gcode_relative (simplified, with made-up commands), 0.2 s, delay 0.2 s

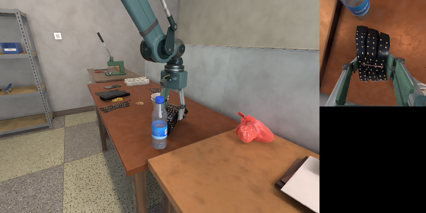R 764 310 79, -1 -1 -100, -58 82 0, 83. Camera 482 -352 411, 29 88 -38, 95 -31 1

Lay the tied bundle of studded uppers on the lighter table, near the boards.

G91 G1 X22.1 Y-38.2 Z10.8 A0.0 B0.0 C0.0 S73.7
